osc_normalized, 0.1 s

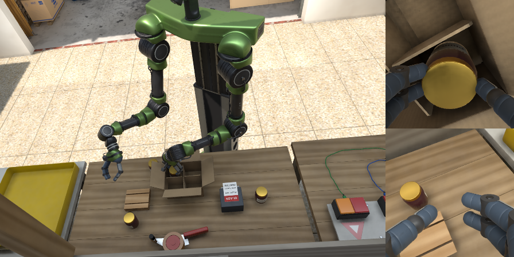R 622 -232 1032, 72 16 -68, 22 -98 0, 26, tips 0 -22 146, 12 21 146, -12 22 147. L 368 -32 892, -1 0 -100, -1 -100 0, 49, tips 0 34 144, 12 -30 146, -12 -32 146. Base. Camera 955 651 2273, -50 -41 -76, -52 85 -12

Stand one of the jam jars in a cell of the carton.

[0.000, 0.000, 0.000, 0.000, 0.000, 0.000, 0.58, 0.000, 0.000, 0.000, 0.000, 0.000, 0.000, 0.000, 0.000, 0.000, 0.000, 0.000, -0.030, 0.000, 0.000, 0.000, 0.46, 0.000, 0.000, 0.000, 0.000, 0.000, 0.000, 0.000, 0.000, 0.000, 0.000, 0.000, 0.000]
